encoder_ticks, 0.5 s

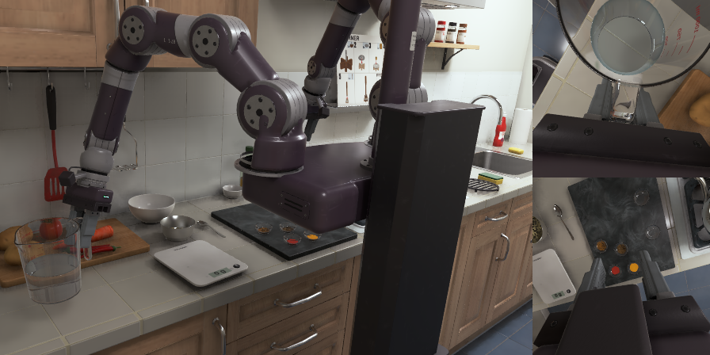R joints 8 1 36 114 0 9 0, 426 -235 312, 34 -5 -94, -13 -99 0, 50. L joints 26 46 28 85 -48 29 -48, 395 439 144, -15 33 -93, 92 40 0, 26. Torso joints 968. Base. Camera -592 756 603, 73 -62 -29, -64 -77 6
2134,2055,2454,3343,2053,2156,2043,50,2340,2571,2366,3016,1503,2375,1501,26,968,0,0,2048

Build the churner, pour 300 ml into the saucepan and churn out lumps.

2135,2055,2454,3343,2055,2155,2039,50,2374,2456,2275,3126,1732,2406,1252,0,968,0,0,2048
